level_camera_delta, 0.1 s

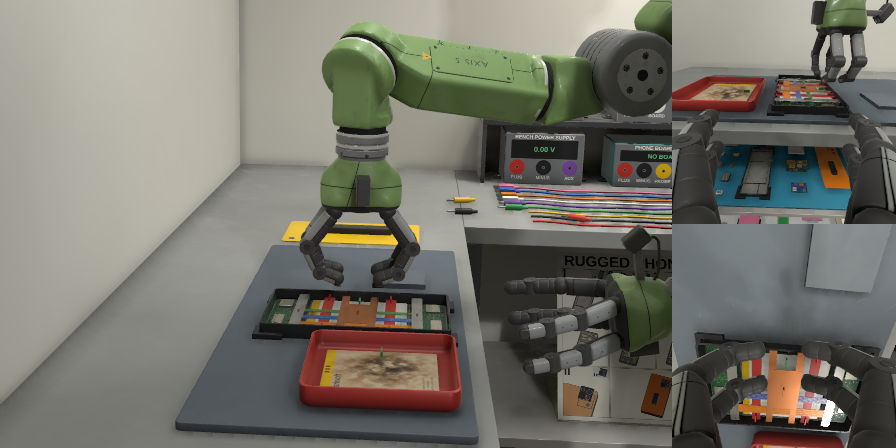R 30 342 1120, -1 100 1, 100 1 3, 32, tips 18 -24 131, 18 24 131, -18 24 130, -18 -25 130. L 206 351 1009, -98 17 7, 7 0 100, 126, tips 18 74 147, 18 -74 147, -18 -74 146, -18 74 147. Base. Camera 379, 0 24 97, 100 -1 0

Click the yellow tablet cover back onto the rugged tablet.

R498500549500477499496t500500499i500497499m500497499r500502499 L500500500t500500500i500501500m500500500r500500501
